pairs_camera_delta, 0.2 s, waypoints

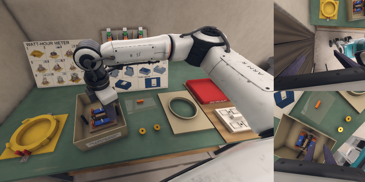R -114 99 429, 1 72 69, 64 53 -56, 34. L -499 188 -85, 0 72 69, 94 -24 25, 128. Base. Head -20 44. Camera 488, 0 -72 -69

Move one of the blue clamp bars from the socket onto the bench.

R: position x=-42 y=+11 z=+24 rotation rx=+0.5 ry=+9.4 rz=+9.7 | L: position x=+0 y=+0 z=+0 rotation rx=+0.0 ry=+0.0 rz=-0.1 | base forward=+0 left=+0 turn_left=+0.0
